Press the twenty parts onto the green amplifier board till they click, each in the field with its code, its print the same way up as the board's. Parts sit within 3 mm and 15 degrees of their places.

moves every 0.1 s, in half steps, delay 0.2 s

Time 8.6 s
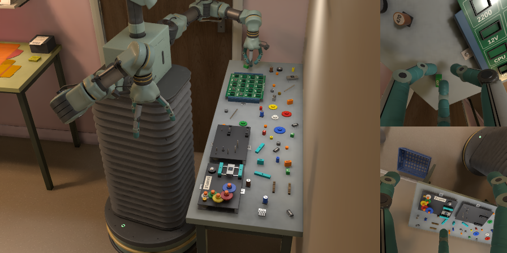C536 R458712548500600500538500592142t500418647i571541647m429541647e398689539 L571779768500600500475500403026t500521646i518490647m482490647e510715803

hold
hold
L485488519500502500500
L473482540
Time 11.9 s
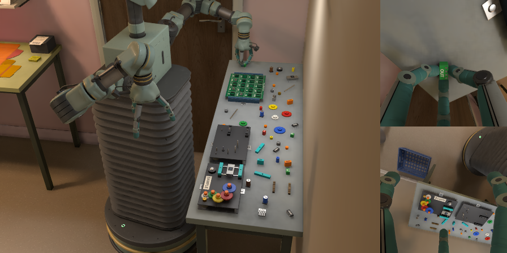C536 R458712548500600500538500592142t500418647i571541647m429541647e398689539 L561788783500600501470501405014t500515647i513493646m488493646e498711809

L498468500
L498462500
L498470500
L498480500
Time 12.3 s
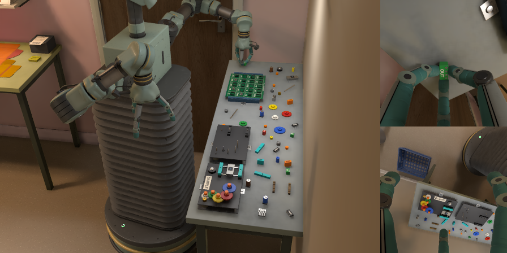C536 R458712548500600500538500592142t500418647i571541647m429541647e398689539 L561785783500600501470501405014t500515646i513493647m488493646e498711809

hold
hold
hold
L496486494500486498500
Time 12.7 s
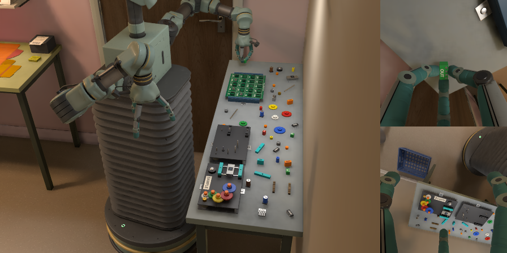C536 R458712548500600500538500592142t500418647i571541647m429541647e398689539 L561782783500600501470501405014t500515646i513493647m488493646e497710809

L493476484500472498500
L488472463498452498500
L483474445498438498500
L478480427498424498500
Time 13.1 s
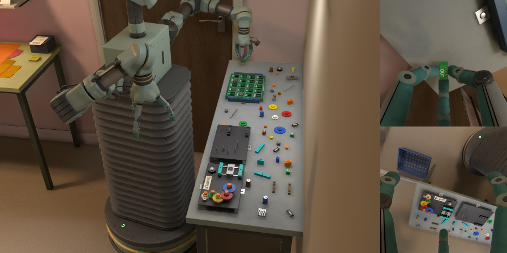C536 R458712548500600500538500592142t500418647i571541647m429541647e398689539 L561780781500600501479501402014t500515646i513493647m488493646e497710810

L475482418500418498500
L473484412498414498500
L473486412498412500500
L473488410498410500500
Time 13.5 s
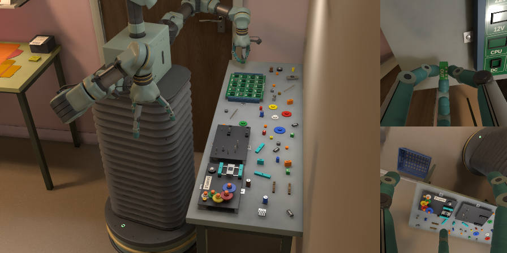C536 R458712548500600500538500592142t500418647i571541647m429541647e398689539 L558777770501600501520501402014t500515646i513493647m488493646e498710809

L473488412498410500500
L473488410498410498500
L473488412498412498500
L473488412498412498500
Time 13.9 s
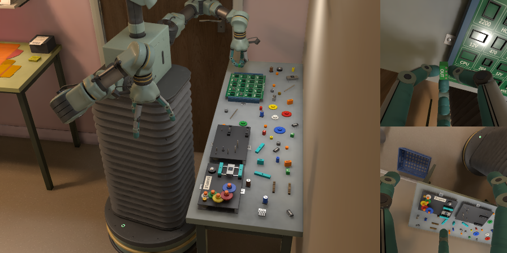C536 R458712548500600500538500592142t500418647i571541647m429541647e398689539 L553775755502600501565500424014t500515646i513493647m488493646e504713807

L473488412496412498500
L473490412496410498500e563518460
L475492412496412498500
L475496418498416498500
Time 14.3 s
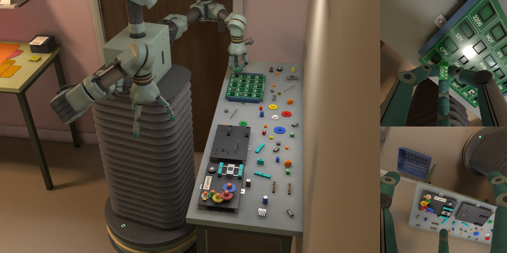C536 R458712548500600500538500592142t500418647i571541647m429541647e398689539 L549773739503600501595497470014t500515646i513493647m488493646e514717801

L478500427498424500500
L481510445498434500500
L488522463496446500500
L491530483498460498500t500495497i494505496m506503497
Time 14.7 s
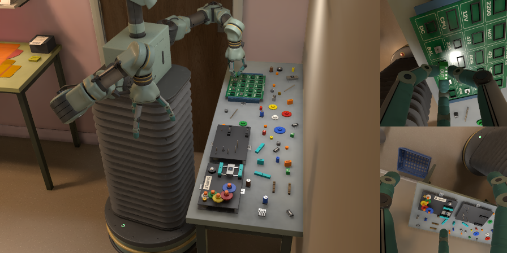C536 R458712548500600500538500592142t500418647i571541647m429541647e398689539 L546773727503600501599496510014t500515646i513493647m488493646e522719795

L496532494498474498500
L498524500
hold
L498504502500498500500
